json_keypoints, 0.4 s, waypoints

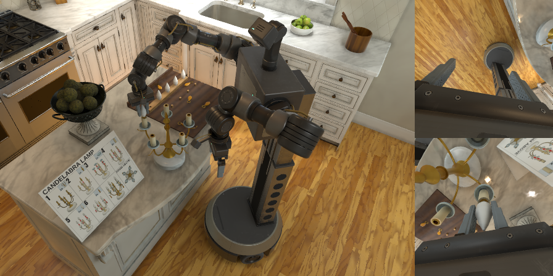R 602 -100 312, 0 0 -100, 94 33 0, 30. L 360 361 441, 0 0 -100, 0 -100 0, 110. Base. Camera 582 1066 1341, -17 -67 -73, -98 21 4
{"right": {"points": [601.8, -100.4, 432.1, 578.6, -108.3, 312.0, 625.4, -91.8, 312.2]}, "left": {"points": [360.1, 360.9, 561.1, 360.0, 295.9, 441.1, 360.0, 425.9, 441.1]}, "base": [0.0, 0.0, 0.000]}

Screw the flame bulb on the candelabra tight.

{"right": {"points": [601.7, -100.2, 430.1, 579.7, -100.2, 310.0, 624.4, -99.9, 310.2]}, "left": {"points": [359.4, 361.2, 561.3, 359.3, 296.3, 441.2, 359.4, 426.3, 441.3]}}
